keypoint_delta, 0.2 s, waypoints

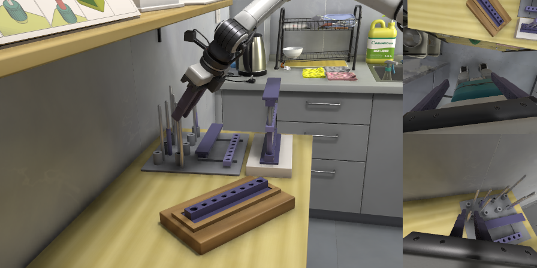R -68 323 1024, -50 80 33, 55 0 83, 24. L 366 166 629, 0 100 0, -4 0 100, 128. Camera 493, -1 35 94, 100 4 0

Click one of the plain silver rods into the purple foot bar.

R493512505499500500499500500 L500500500
